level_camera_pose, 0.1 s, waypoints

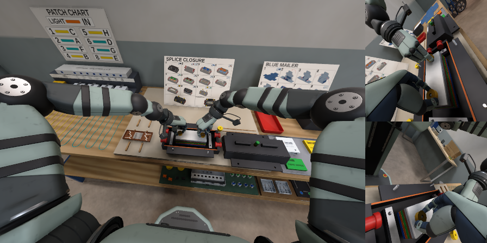R 99 486 340, 0 100 -1, -93 0 -36, 9, tips 12 24 104, 13 55 105, 6 37 53, -8 35 48. L -14 485 351, 0 100 1, -90 0 -44, 9, tips 15 -25 104, 14 -55 105, 5 -38 53, -8 -36 47. Base. Head 6 49. Camera 582, 0 75 66, 100 0 0
R525621335500600499407500464009t500500500i500500500m500500500r500500500 L497621338500600501410500456009t500500500i500500500m500500500r500500500 B500500500 E500500

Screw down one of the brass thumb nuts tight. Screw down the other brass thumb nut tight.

R525622335500600499401500516000t505518494i503482494m500500501r500501499 L497621338501600501401500511000t500481493i502518493r500501501 E501500
